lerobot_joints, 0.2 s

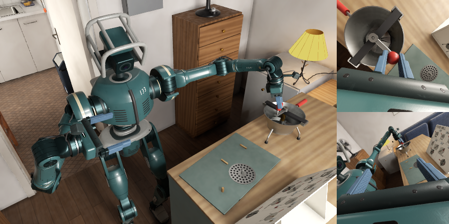R joints 70 40 -15 91 -50 88 -15, 424 -168 457, -8 99 -15, 97 4 -25, 110. L joints 104 82 -81 78 -103 96 29, 442 616 239, 27 20 -94, 59 -81 0, 26. Torso joints 427. Base. Camera 1027 -327 978, -69 39 -61, 52 85 -4
{"right_j1.pos": 69.9, "right_j2.pos": 39.6, "right_j3.pos": -14.9, "right_j4.pos": 90.8, "right_j5.pos": -49.5, "right_j6.pos": 87.9, "right_j7.pos": -15.1, "right_grip.pos": 100, "left_j1.pos": 103.7, "left_j2.pos": 82.0, "left_j3.pos": -80.8, "left_j4.pos": 78.1, "left_j5.pos": -103.4, "left_j6.pos": 95.6, "left_j7.pos": 29.4, "left_grip.pos": 24, "t1.pos": 426.9, "forward.pos": 0.0, "left.pos": 0.0, "turn_left.pos": 0.0}

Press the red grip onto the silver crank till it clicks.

{"right_j1.pos": 69.9, "right_j2.pos": 39.6, "right_j3.pos": -14.9, "right_j4.pos": 90.8, "right_j5.pos": -49.5, "right_j6.pos": 87.9, "right_j7.pos": -15.1, "right_grip.pos": 100, "left_j1.pos": 103.1, "left_j2.pos": 82.5, "left_j3.pos": -81.0, "left_j4.pos": 78.4, "left_j5.pos": -103.2, "left_j6.pos": 94.8, "left_j7.pos": 29.3, "left_grip.pos": 1, "t1.pos": 426.8, "forward.pos": -0.2, "left.pos": 0.0, "turn_left.pos": 0.0}
